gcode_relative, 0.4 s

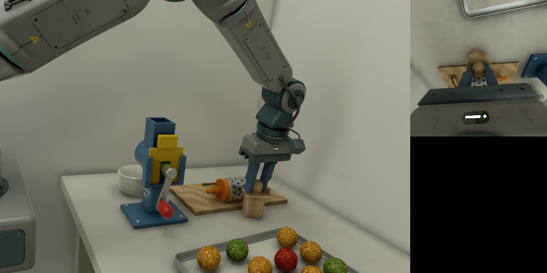R 639 -52 74, 1 17 -98, -100 0 -1, 29. Camera 96 -673 374, 52 82 -24, 86 -50 12

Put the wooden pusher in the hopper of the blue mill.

G91 G1 X-27.9 Y-5.1 Z72.9 A0.0 B0.2 C-7.9 S0.0
